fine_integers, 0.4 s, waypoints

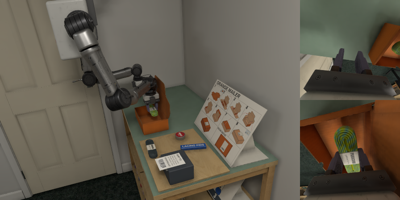R 363 -59 88, 0 0 -100, 100 1 0, 42. L 330 148 124, 0 0 -100, 2 -100 0, 32. Base. Camera 106 -1311 727, 18 89 -41, 97 -24 -10
36346,-5893,8800,-22061,-22347,44,4243,32958,14760,12351,-31387,-324,-15,3241,0,0,0

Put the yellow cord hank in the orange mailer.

36274,-5981,3056,-22065,-22349,-6,3813,32930,14777,12349,-31387,-324,-10,3241,9,0,1
